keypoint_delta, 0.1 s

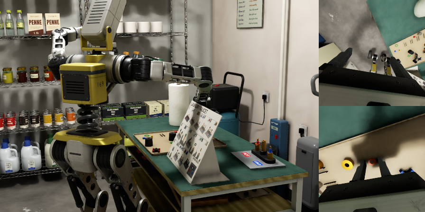R 218 565 1963, 3 100 1, 24 0 -97, 35. L -312 172 2227, 0 100 0, 91 0 -41, 110. Base. Camera 581, 0 19 98, 100 2 0

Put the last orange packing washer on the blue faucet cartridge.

R500501500509500466492499533 L500500500 B500500500
